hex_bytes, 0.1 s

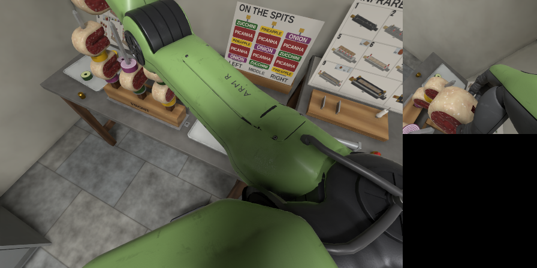R -274 176 529, 13 97 20, -84 0 54, 47, tips 15 15 124, 21 77 125, 3 77 125, -12 77 121. Base. Camera 654, 0 87 50, 100 0 0

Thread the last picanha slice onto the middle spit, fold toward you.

8107908177EC7F77E4A85800800800800800800800800800800800800800800800
